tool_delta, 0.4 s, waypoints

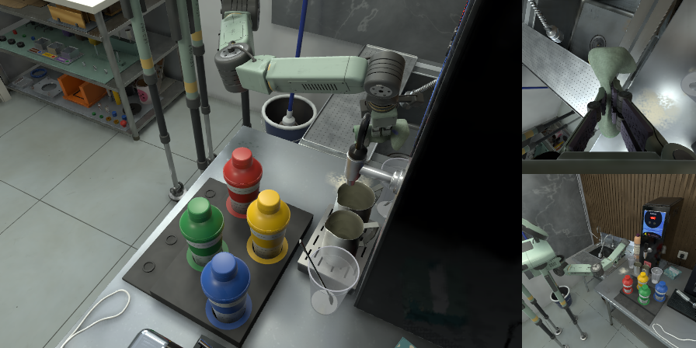R 300 638 751, 25 88 40, 3 41 -91, 6. Base. Camera 1578, 0 73 68, 100 0 0

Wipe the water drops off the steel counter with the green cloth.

R399501478499488510498
